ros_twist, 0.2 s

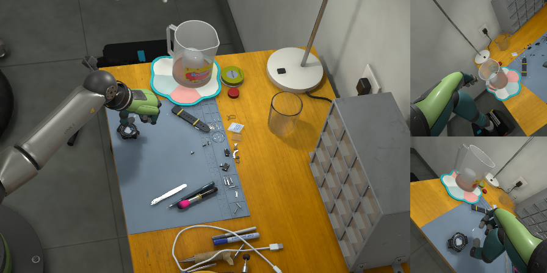R 575 29 805, 1 0 -100, 89 46 1, 15, tips 17 26 107, 18 67 108, 6 44 67, -10 41 60, -21 40 54. L 575 280 980, 0 0 -100, -100 -3 0, 96, tips 15 12 123, 21 -106 124, 4 -106 125, -13 -107 122, -28 -104 102. Camera 565 -1006 2131, 10 59 -80, 99 -5 9

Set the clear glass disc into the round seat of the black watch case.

right_twist: {linear: {x: -0.078, y: 0.020, z: -0.022}, angular: {x: 0.00, y: 0.00, z: 0.00}}
right_gripper: {position: 0.000}
right_thumb: {thumb_x: -0.005, thumb_y: -0.005, thumb_z: 0.001}
right_index: {index_x: 0.000, index_y: 0.000, index_z: 0.000}
right_middle: {middle_x: 0.000, middle_y: 0.000, middle_z: -0.009}
right_ring: {ring_x: 0.000, ring_y: 0.004, ring_z: -0.008}
right_little: {little_x: 0.000, little_y: 0.000, little_z: 0.000}
left_twist: {linear: {x: 0.000, y: 0.000, z: 0.000}, angular: {x: 0.00, y: 0.00, z: 0.00}}
left_gripper: {position: 0.096}
left_thumb: {thumb_x: 0.000, thumb_y: 0.000, thumb_z: 0.000}
left_index: {index_x: 0.000, index_y: 0.000, index_z: 0.000}
left_middle: {middle_x: 0.000, middle_y: 0.000, middle_z: 0.000}
left_ring: {ring_x: 0.000, ring_y: 0.000, ring_z: 0.000}
left_little: {little_x: 0.000, little_y: 0.000, little_z: 0.000}
